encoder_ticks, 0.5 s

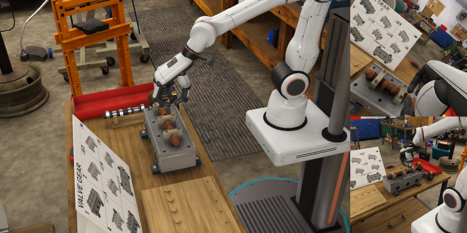R joints 6 -18 131 -2 35 -20, 513 -14 185, 0 0 -100, 100 0 0, 2, tips 25 50 154, 25 84 157, 10 62 105, -14 57 94, -30 56 84. Torso joints 472. Base. Camera 758 1172 958, -17 -81 -56, -97 24 -5
2118,1846,3536,2025,2450,1820,2,25,50,154,25,84,157,10,62,105,-14,57,94,-30,56,84,472,0,0,2048

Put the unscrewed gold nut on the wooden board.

2085,1856,3554,1932,2414,1984,2,25,50,155,26,84,156,9,62,106,-14,57,93,-30,56,84,472,0,0,2048
